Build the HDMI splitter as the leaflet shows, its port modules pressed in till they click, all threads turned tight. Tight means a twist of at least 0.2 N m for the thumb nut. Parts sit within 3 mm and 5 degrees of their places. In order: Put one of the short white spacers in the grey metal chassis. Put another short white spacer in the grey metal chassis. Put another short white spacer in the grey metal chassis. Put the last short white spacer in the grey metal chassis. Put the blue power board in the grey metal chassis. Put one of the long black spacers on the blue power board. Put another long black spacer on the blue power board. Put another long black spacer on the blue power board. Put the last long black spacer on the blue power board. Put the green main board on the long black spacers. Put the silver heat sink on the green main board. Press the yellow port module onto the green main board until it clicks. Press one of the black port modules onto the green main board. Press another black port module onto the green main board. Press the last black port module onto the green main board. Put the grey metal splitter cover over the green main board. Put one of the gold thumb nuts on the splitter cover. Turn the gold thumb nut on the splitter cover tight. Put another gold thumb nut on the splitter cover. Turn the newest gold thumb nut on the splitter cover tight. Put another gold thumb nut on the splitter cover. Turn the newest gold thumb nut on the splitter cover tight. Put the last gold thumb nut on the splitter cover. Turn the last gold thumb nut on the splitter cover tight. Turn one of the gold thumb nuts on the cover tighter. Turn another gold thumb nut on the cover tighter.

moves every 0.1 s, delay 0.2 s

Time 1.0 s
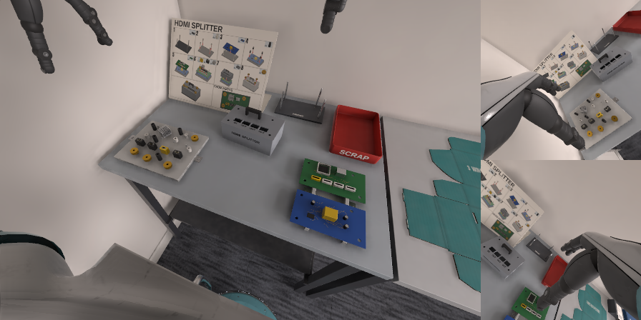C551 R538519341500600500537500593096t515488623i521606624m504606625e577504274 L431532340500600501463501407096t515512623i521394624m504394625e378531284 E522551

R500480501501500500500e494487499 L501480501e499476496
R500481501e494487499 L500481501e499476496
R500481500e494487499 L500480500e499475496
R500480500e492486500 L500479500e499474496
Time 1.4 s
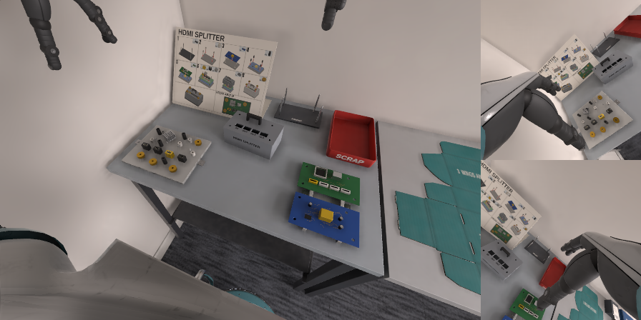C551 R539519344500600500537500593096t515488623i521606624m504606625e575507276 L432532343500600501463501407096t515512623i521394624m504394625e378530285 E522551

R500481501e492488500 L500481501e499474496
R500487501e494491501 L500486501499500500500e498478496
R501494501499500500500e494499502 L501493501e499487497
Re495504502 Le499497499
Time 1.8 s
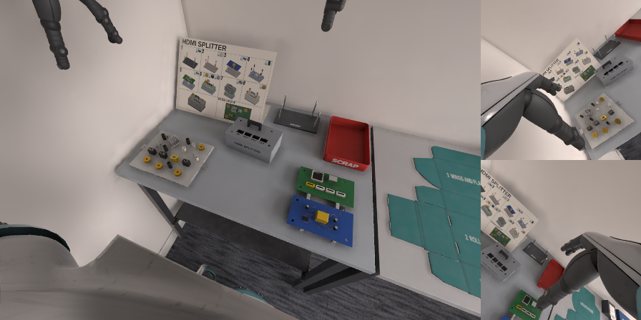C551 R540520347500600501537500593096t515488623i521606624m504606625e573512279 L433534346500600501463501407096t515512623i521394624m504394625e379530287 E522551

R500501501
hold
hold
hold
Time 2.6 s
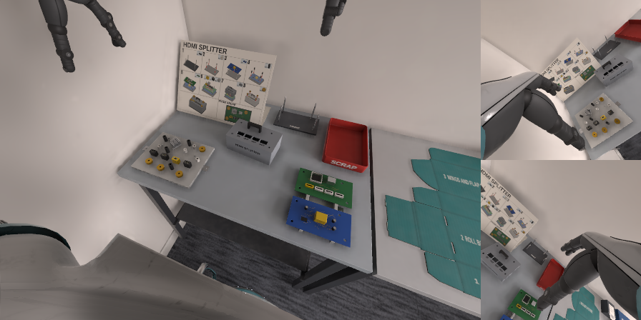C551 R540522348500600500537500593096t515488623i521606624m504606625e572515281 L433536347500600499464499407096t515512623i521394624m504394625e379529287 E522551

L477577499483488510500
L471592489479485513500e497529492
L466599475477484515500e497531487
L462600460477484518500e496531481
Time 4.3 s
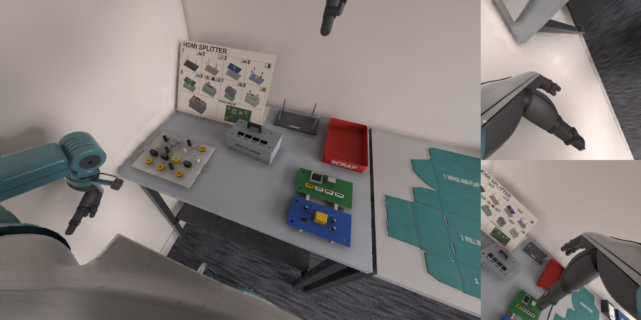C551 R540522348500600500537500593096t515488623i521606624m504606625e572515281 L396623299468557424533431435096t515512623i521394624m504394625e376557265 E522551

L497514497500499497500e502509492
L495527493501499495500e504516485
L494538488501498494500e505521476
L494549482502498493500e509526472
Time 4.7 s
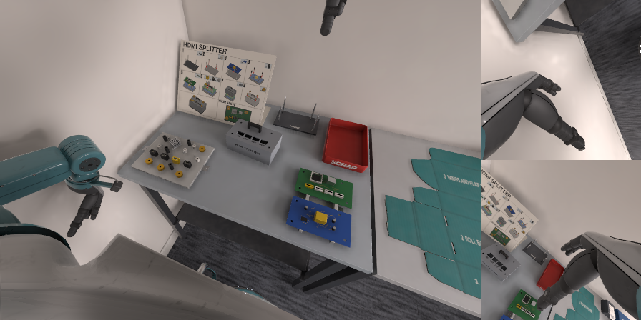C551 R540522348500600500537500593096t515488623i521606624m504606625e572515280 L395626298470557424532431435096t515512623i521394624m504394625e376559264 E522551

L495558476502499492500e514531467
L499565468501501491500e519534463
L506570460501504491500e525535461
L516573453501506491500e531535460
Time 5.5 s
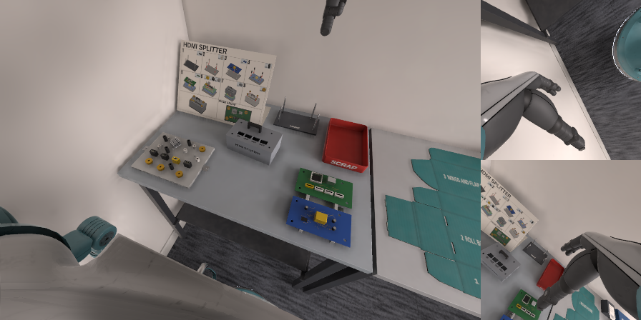C551 R540522348500600500537500593096t515488623i521606624m504606625e572515281 L401680269480564426509426434096t515512623i521394624m504394625e392584237 E522551

L555542452501514489500e540517475
L554533459501513490500e536513480
L548524467501511491500e530509485
L537515477501508493500e523506490
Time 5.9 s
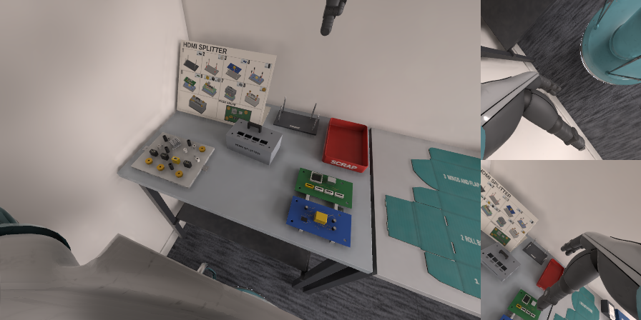C551 R540522348500600500537500593096t515488623i521606624m504606625e572515281 L423701248475567430484426435096t515512623i521394624m504394625e410594225 E522551

L524508486501505496500
L511504494501502498500
hold
hold
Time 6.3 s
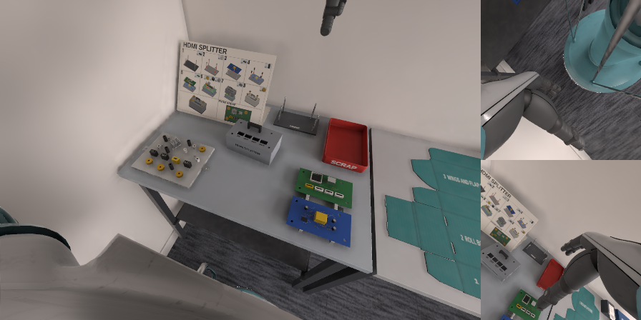C551 R540522348500600500537500593096t515488623i521606624m504606625e572515281 L437707239473570434471429436096t515512623i521394624m504394625e420597221 E522551

hold
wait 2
Ri499500500m500490500
Ri497500500m500466493
Ri495500500m501445471
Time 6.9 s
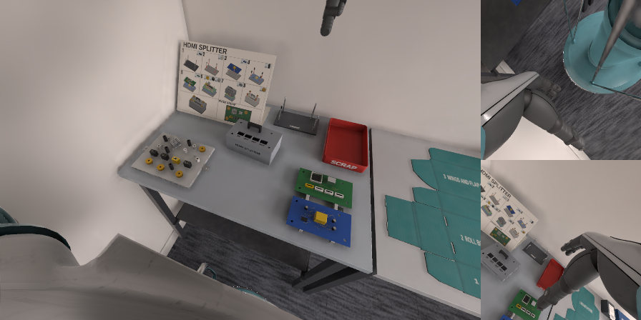C551 R540522348500600500537500593096t515488623i521606624m504606625e572515281 L437707239474570434471429436096t515512623i521394624m504394625e420597220 E522551

Ri495500500m502450457
Rm502472461
hold
Rm500497491
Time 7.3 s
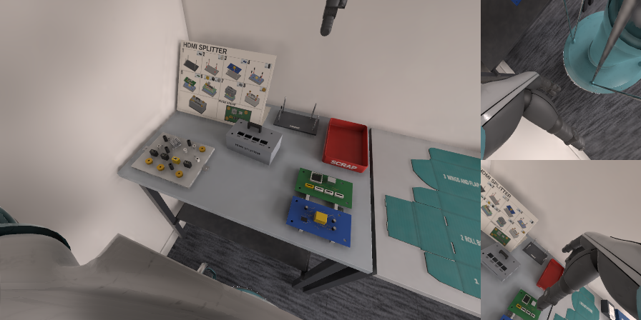C551 R540522348500600500537500593073t515488623i516605624m505548592e572515281 L437707239474570434471429436096t515512623i521394624m504394625e420597220 E522551

Rm500500494
R500501500t500502501i500492502m500500496
R502510497t500508502i500486502e510506499
R504521493t500512501i500484501e520511498
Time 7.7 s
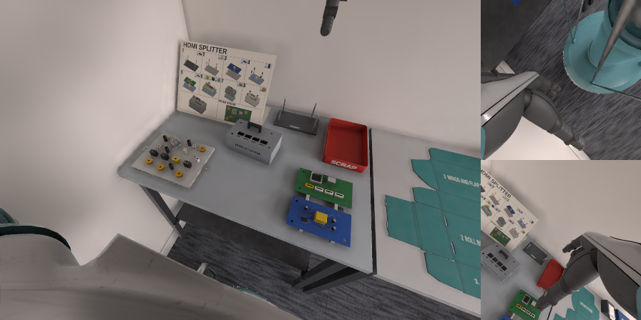C551 R540522348500600500537500593071t515488623i515605624m506543577e572515281 L437707239474570434471429436096t515512623i521394624m504394625e420597220 E522551

R507534488501500501500t500513501i500488500e533516496
R509544485501500502500t500510500i500490500e540518491
R510551482501500503500i500488500e541517488
R510554482500500503500t500503498i500489500e539515485
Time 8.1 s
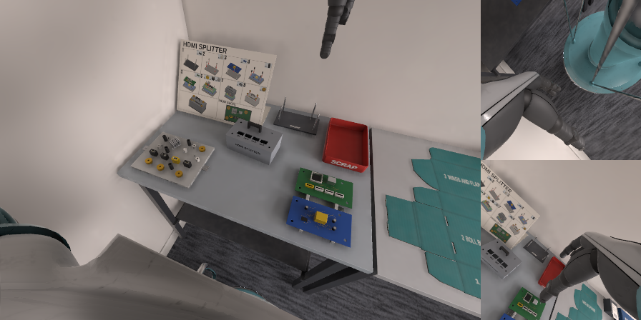C551 R542532344499600501537499593049t515501626i515587625m506543574e580518280 L437707239474570434471429436096t515512623i521394624m504394625e420597220 E522551

R509554481500500503500t500507499i500489499e534520485
R510554481t500511500i500488500e529528486
R510553482500499502500t500512500i500490500e523532487
R510553482500499502500t500511500i500496500e522533485
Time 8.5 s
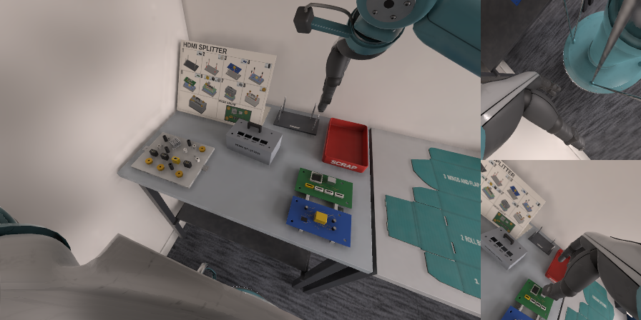C551 R546555337496600502537500593036t515508624i515574625m506543574e596526274 L437707239474570434471429436096t515512623i521394624m504394625e420597220 E522551

R510553482501500502500t500510500i500497500e520533483
R510554482501500502500t500510500e519532481
R509553482501500503500t500503499i500494499e516536479
R509554481t501520495i503478493m500500498
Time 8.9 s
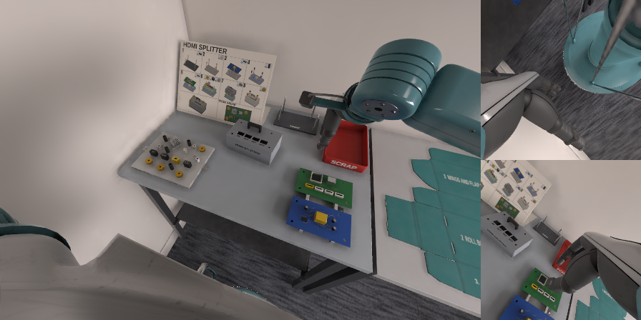C551 R550575330493600503537500593020t515520624i515567625m506543574e606540267 L437707239474570434471429436096t515512623i521394624m504394625e420597220 E522551

R510554482501500502500t500503500i499500500m500501500
R510552482501500502500t501511498i501492498m500500499
R509547483501500502500t499495502i498512503m500500501
R508541486500500502500
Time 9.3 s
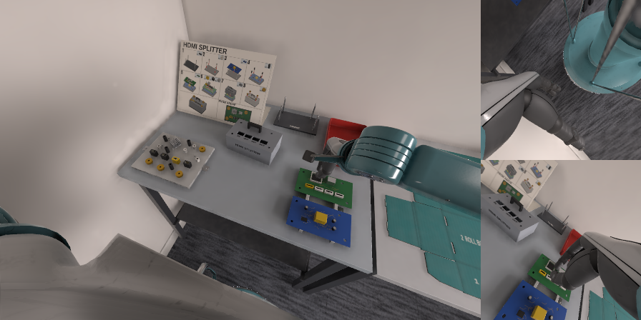C551 R554598322490599504537500593000t516534622i517553622m506544573e612555258 L437707239474570434471429436096t515512623i521394624m504394625e420597220 E522551

R505530490e505512486
R503520494t500497501e503506492
R502510497
hold
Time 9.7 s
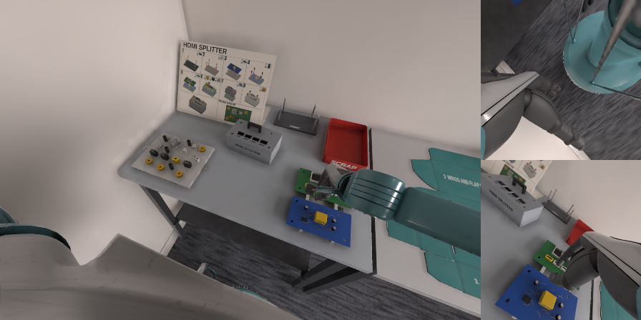C551 R557616316487599505537500593009t515529624i515564625m506544574e615564250 L437707239474570434471429436096t515512623i521394624m504394625e420597220 E522551

hold
hold
B502502503
B507509513
B515519526
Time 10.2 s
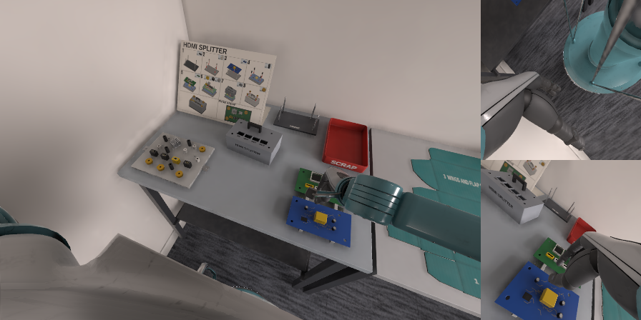C551 R557618316487599505537500593011t515528625i515564625m506544574e615564249 L437707239474570434471429436096t515512623i521394624m504394625e420597220 E522551

R498500502500500500500 B523528540
B530537551
B534543560
B537548566
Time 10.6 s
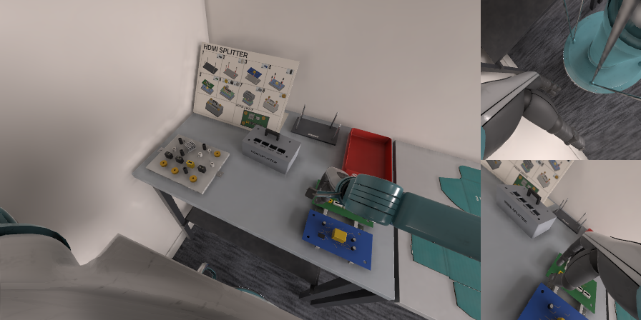C551 R557617316487599505537500593011t515528625i515564625m506544574e617564244 L437707239474570434471429436096t515512623i521394624m504394625e421597220 E522551

B538550569
B538550569
B537548567
R500500499 B534544561
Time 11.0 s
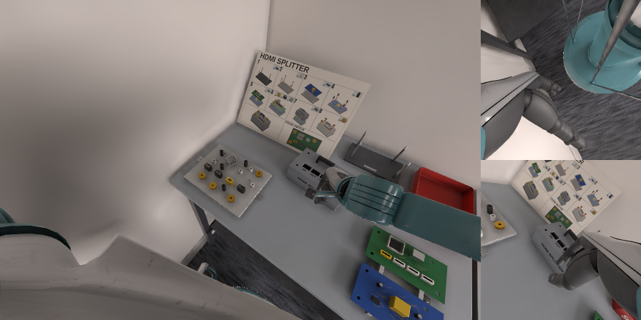C551 R557617315487599505537500593011t515528625i515564625m506544574e618564242 L437707239474570434471429436096t515512623i521394624m504394625e422597219 E522551

B529538553
B523530542
B517520530
B509510516
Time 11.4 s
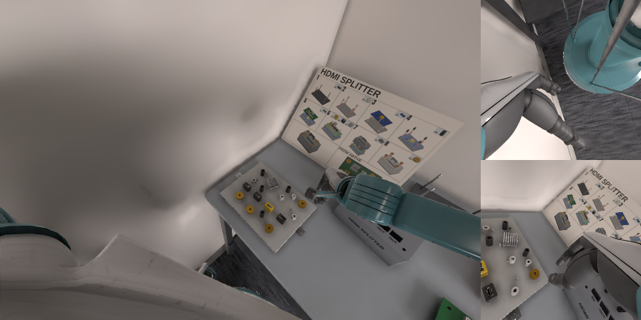C551 R557618315487599505537500593011t515528625i515564625m506544574e617564244 L437707239474570434471429436096t515512623i521394624m504394625e421597219 E522551

hold
hold
hold
hold
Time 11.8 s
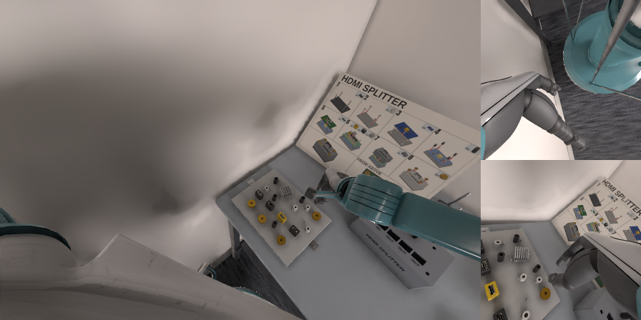C551 R557617316487599505537500593011t515528625i515564625m506544574e615564249 L437707239474570434471429436096t515512623i521394624m504394625e420597220 E522551

hold
hold
hold
E492501
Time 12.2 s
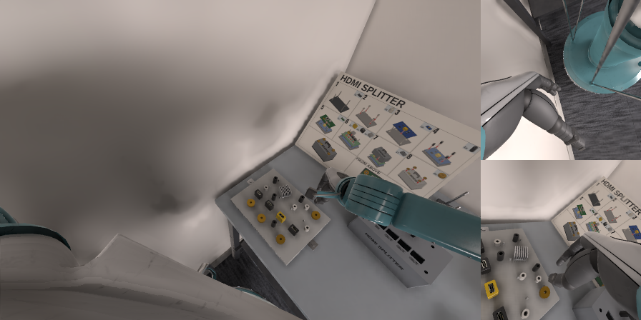C551 R557617315487599505537500593011t515528625i515564625m506544574e615564248 L437707239474570434471429436096t515512623i521394624m504394625e420597220 E522551

E469504
E436508
E403513
E381516
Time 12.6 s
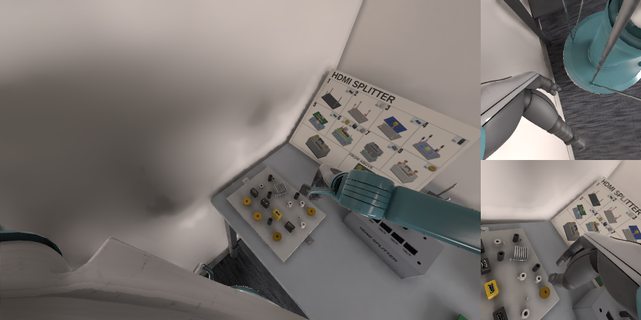C551 R554617318487599505533500594011t515528625i515564625m506544574e615564253 L436707237476570433474429435096t515512623i521394624m504394625e421597217 E520552

E373517
E382515
E407512
E443507
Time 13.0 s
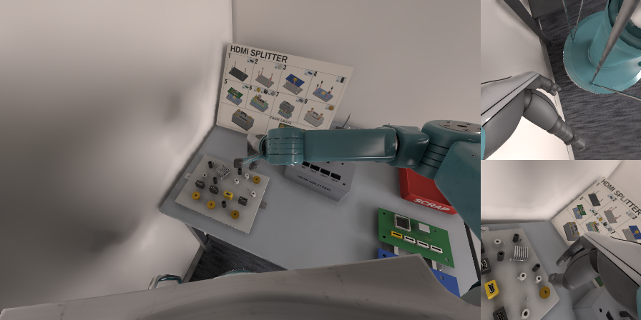C555 R503616333487599498481500598011t515528625i515564625m506544574e588563308 L442706204513570430510429430096t515512623i521394624m504394625e438596179 E490556

hold
hold
hold
hold
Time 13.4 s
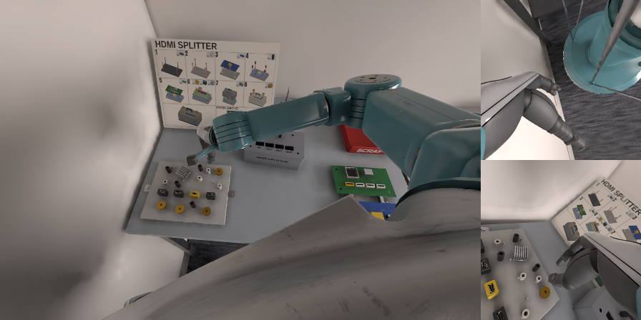C557 R477615331488599494457500590011t515528625i515564625m506544574e566562328 L451705190531570436527429435096t515512623i521394624m504394625e454595165 E475557

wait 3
Re502515493
Re504530485
Re503536479
R500500500e501535477
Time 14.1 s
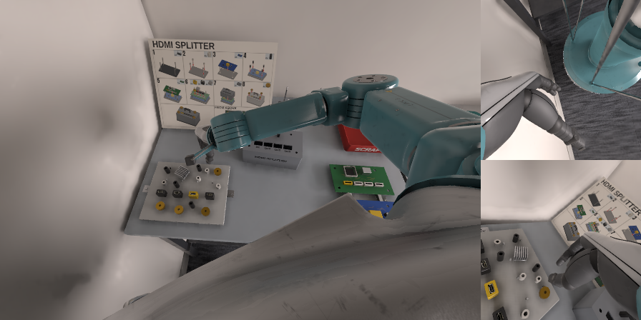C557 R477615330488599494456500590011t515528625i515564625m506544574e566564327 L452705190531570436528429435096t515512623i521394624m504394625e454595165 E474557

Re498534475
Re496534473
Re494533470
Re491532468
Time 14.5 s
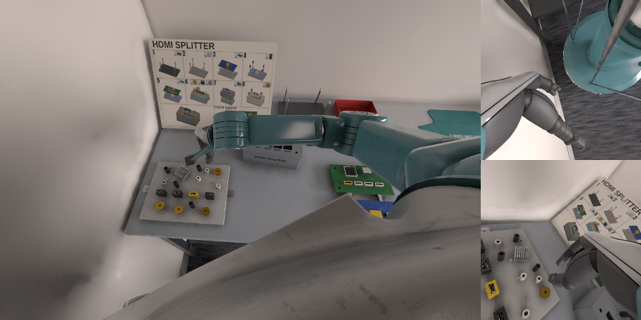C557 R477615330488599494456500590011t515528625i515564625m506544574e566579318 L451705190531570436528429435096t515512623i521394624m504394625e454595165 E474557

Re488530466
Re485528465
Re482525463
Re484518470
